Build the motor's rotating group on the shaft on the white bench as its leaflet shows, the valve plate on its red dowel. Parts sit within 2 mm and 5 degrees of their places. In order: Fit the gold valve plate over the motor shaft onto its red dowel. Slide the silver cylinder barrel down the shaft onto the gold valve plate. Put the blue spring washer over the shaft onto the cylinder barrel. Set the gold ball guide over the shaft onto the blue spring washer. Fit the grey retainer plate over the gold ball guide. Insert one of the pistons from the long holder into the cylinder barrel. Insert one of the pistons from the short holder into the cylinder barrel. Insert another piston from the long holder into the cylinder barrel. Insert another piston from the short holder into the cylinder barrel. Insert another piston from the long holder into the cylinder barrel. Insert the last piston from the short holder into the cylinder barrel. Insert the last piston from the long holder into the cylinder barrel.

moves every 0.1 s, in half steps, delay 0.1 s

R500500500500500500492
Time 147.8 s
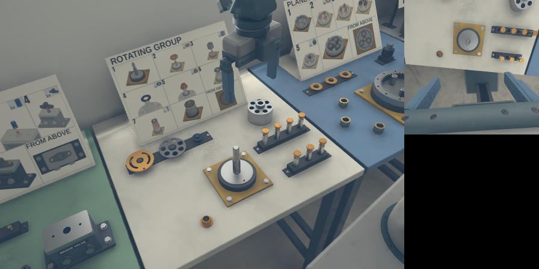C544 R511601383500600501579500561110e574513329

R492506503498504501500
R478518507496512501500
R462530511493522500500
R447542514489530502500
R439548517488536503500
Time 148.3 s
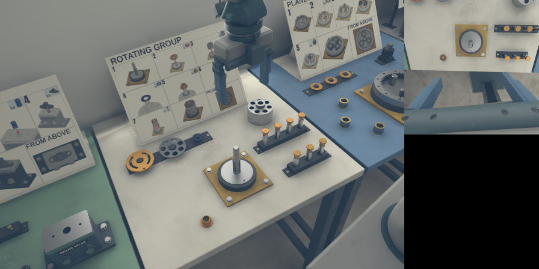C544 R506605385499600497585502552102e569514332

R437550518487538502500
R436550519487538502500
R435550518488538503500
R437550518488536503500
R437550518488536503500
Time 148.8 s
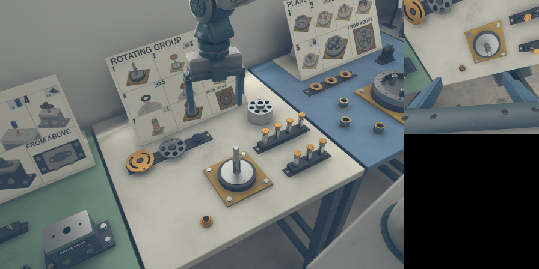C544 R489618389494599486597509521102e553521343

R436550519488538503500
R436550519488538503500
R436550519488536503500
R436550519486536505500
R435550518486538505500
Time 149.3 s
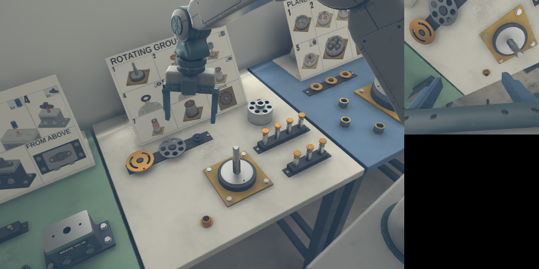C544 R473631394486597478599511487102e539532353

R436550519488538503500
R436548519488538503500
R434548520488536503500
R434550520488536503500
R434550520488538503500
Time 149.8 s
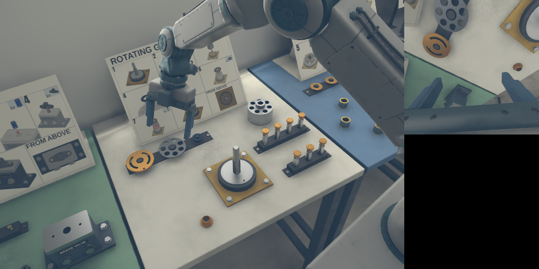C544 R456643399476593473588510454102e528546361

R434550520488538503500
R436548519488538503500
R434550520488536503500
R434550520488536503500
R439560520488534503500
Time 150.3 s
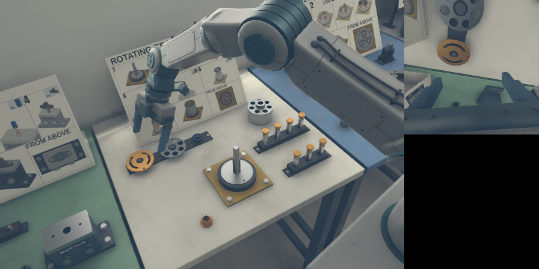C544 R439656404465589472568504427102e519562367

R446574517491532504500
R463576513492524503500
R480562506
R494538502
R500516500501500502500
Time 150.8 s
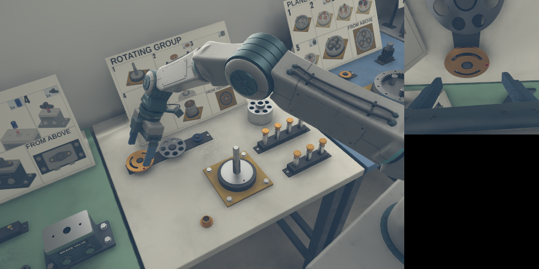C544 R430673408458587473552499415102e513580372

R500502500
hold
hold
R496508501
R487522502
R486532500
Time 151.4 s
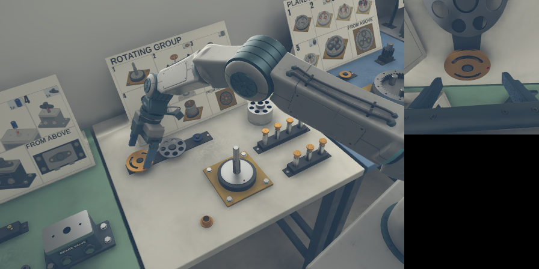C544 R429674408457587474552500415102e513582372

R490532500
R496522501
hold
hold
R500498500500500500471
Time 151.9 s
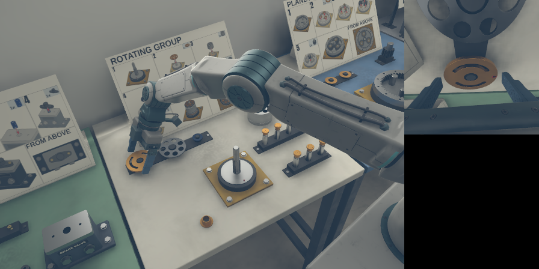C544 R427680408458587474552500415102e511589373

hold
hold
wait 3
R500474500
R500446500
R500410500
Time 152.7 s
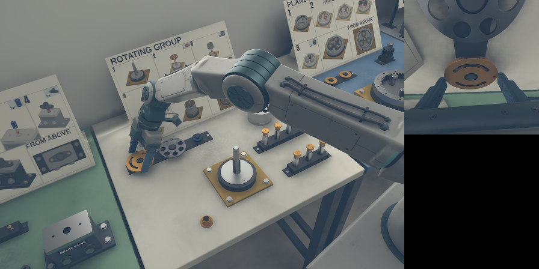C544 R427679408458587474552500415087e511588373

R504394499
R518384498
R538392491
R566412484e540392473
R589438478e550392471
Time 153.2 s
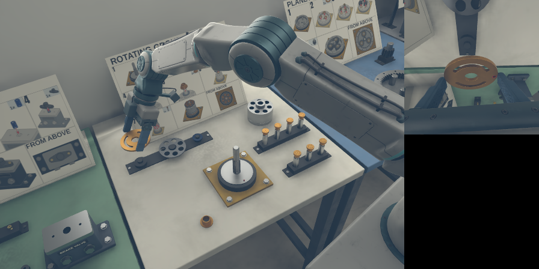C544 R430654407457587474552500415087e516569369

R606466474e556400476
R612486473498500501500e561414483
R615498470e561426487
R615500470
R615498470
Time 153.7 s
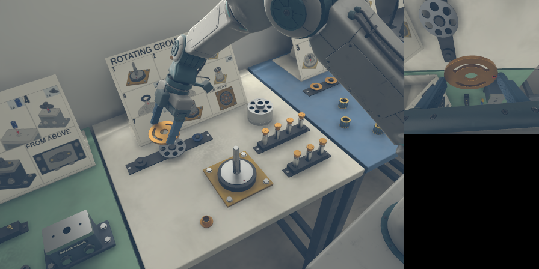C544 R456646400457586474552500415087e530545363

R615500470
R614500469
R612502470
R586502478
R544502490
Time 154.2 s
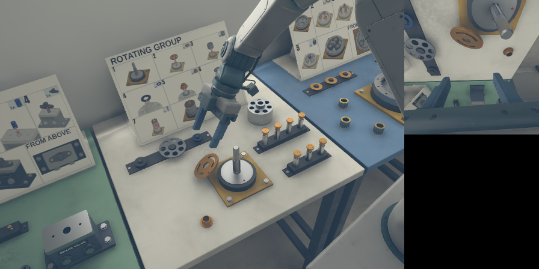C544 R485645393457586474553501415073e546531360

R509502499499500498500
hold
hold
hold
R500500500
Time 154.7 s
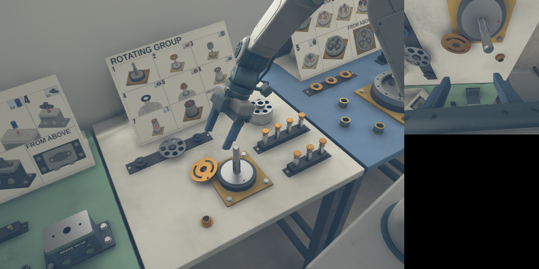C544 R490646391457587474553500415073e549529360

hold
hold
R491516504501500494529
R480536506501500487500
R465560509501500480500
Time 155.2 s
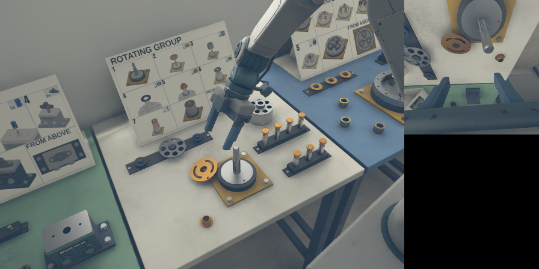C544 R490646392458587474553499415090e548530360

R457570512500500476500
R456574513499500474500
R460570512499500474500
R468556510501502480500
R477538506503500486500
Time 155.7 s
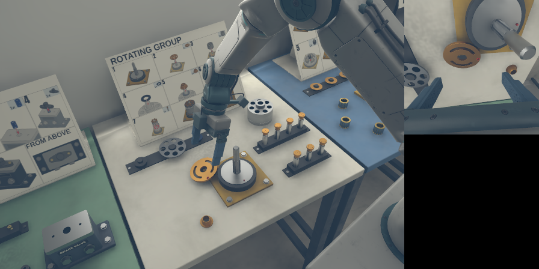C544 R480663395477594473551488415102e530545363

R491518504
R497506502501500497500
hold
hold
R500520500498502501500
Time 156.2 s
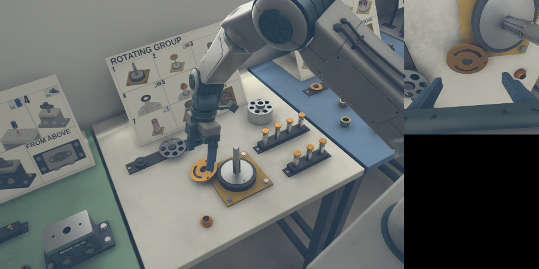C544 R477669395483595474550485415102e524550362

R500540500
R500550500498502501500
R499544498498502501500
R502536499
R501530502
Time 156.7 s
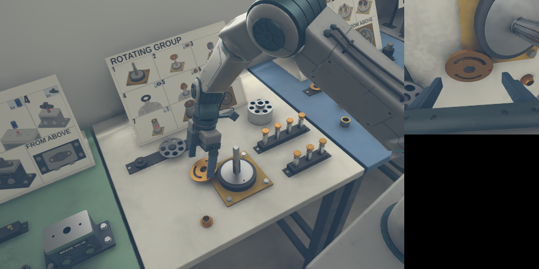C544 R477677395482595473549484414102e522555366

R500518500
hold
hold
R500500500500500500471
R500500500
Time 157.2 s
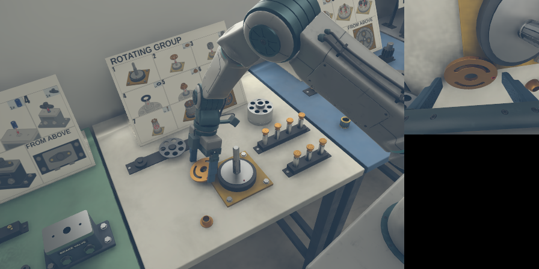C544 R477681395482595473549484414102e521558367

hold
hold
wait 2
R502480499
R500456500
R501428502
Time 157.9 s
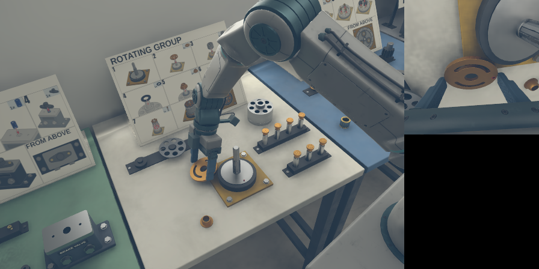C544 R477679395482595473549484414087e522557367

R501414502
R501404502
R500402500
R501400497
R508406497499500503500
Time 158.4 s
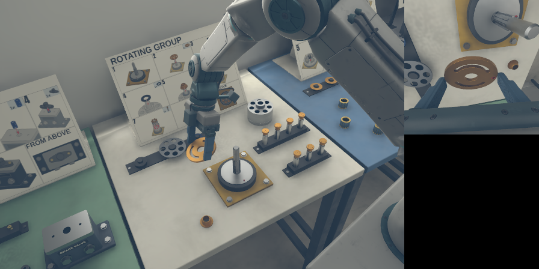C544 R477657395482595473549484414087e527545360

R535430491501496512500
R564460484500492522500
R584482477499490527500
R586492478499490527500
R578500479500490524500
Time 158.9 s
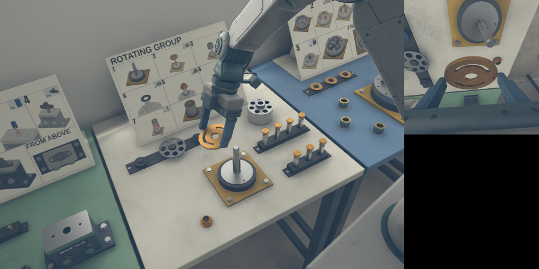C544 R490644392470591472555493417087e542531356

R563504482500492522500
R538514489499494513500
R517522496
R503520498
R500508500500500500500
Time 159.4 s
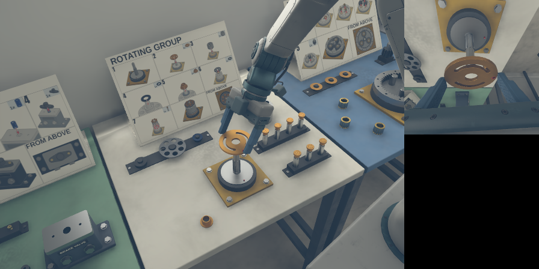C544 R501648389460587470560499420087e553528360

hold
hold
R500514500500498500500
R502528499500496500500
R503542501e479522522
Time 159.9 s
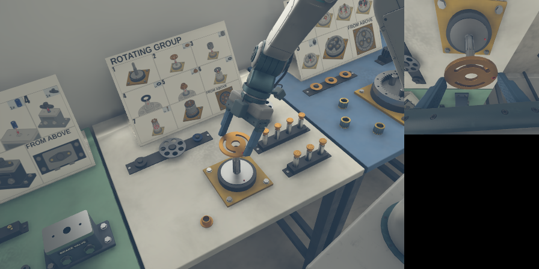C544 R501650388460587469560500420087e552529361

R501544502
R502542499
R502534499
R503520501
hold
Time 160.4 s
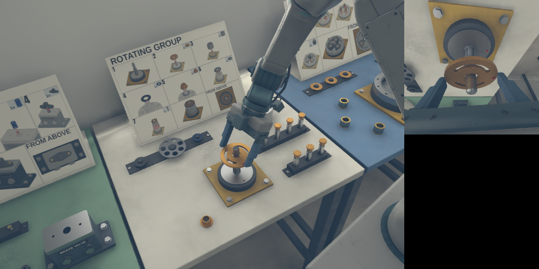C544 R501660388461587469561499421087e547534367

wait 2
R500498500
hold
R500504500
R498508501
R498510501
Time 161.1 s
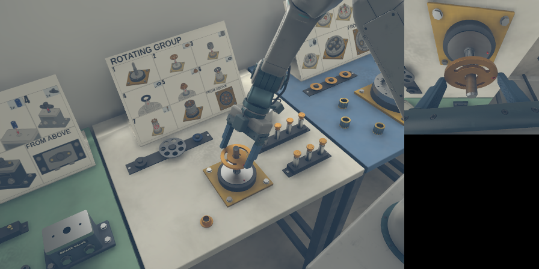C544 R501661388461587469561500421087e547535367

R500510500
R502510499
R500512500
R500510500
R500510500
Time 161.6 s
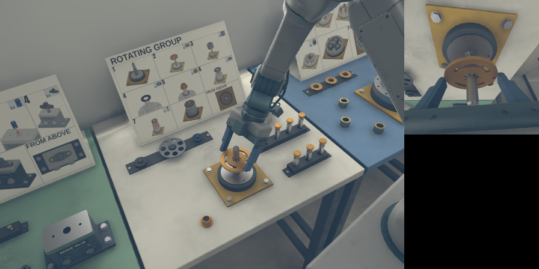C544 R501664388461587469561499421087e546537369

R500510500
R500512500
R501510502
R501510502
R500510500
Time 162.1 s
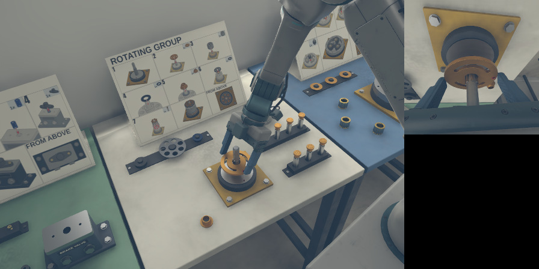C544 R501667389461587469561499421087e545539371

R500510500
R500510500
R502510499
R502512499
R500510500
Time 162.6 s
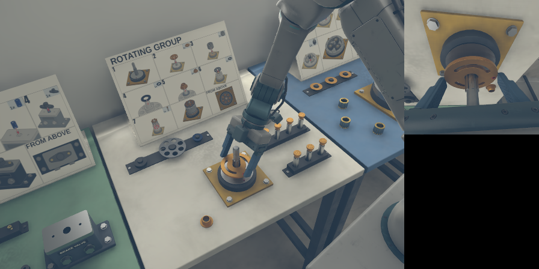C544 R501670388461586469561499421087e544541373

R500510500
R500510500
R500512500
R501510502
R501510502
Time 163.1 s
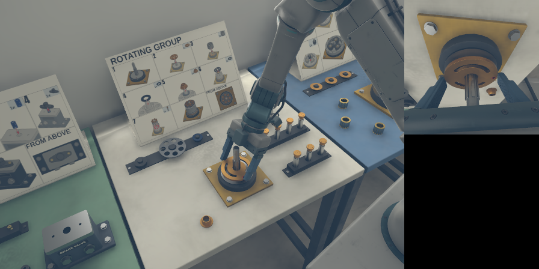C544 R501674388461587469561499421087e544543375

R500510500
R500510500
R502510499
hold
hold
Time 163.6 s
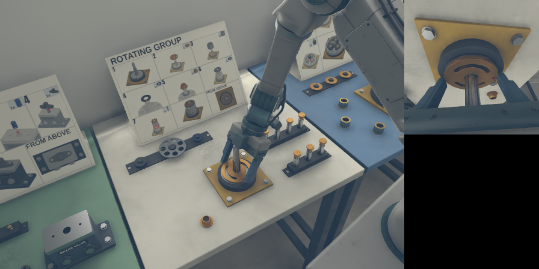C544 R501676388461586469561499421087e543545377

R500498500500500500500
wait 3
R500500500500500500511
hold
R500498500
R500484500501500502500
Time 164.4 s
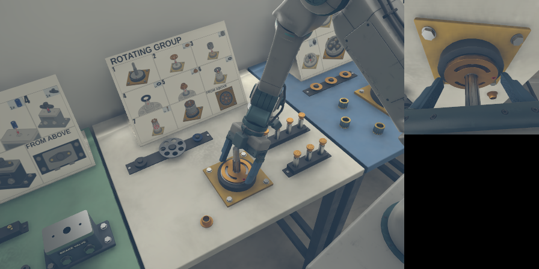C544 R501676388461586469561499421098e543545377

R502462499
R502434499
R500412500
R500398500
R501394502500498500500
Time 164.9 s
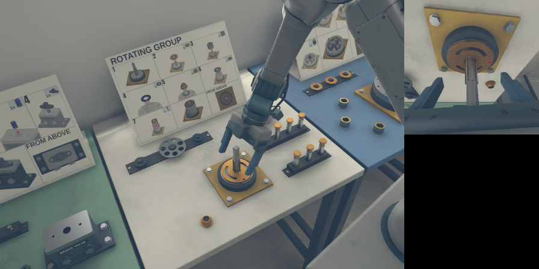C544 R501664389460586469561500421098e547537370

R512416525505492497500
R524446556512484492500
R533480581515476487500
R538504592517472486500
R541518596518470488500
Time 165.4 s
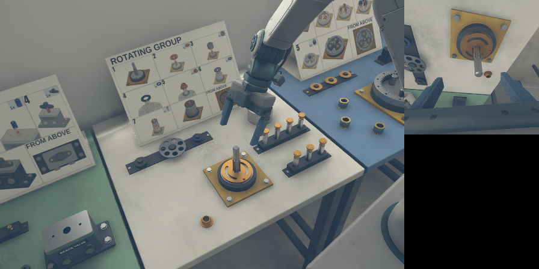C544 R505646398467590472569502427098e551529362

R542520597520470487500
R543518599520472487500
R542516597520472487500
R540516598521472488500
R540516598521472488500
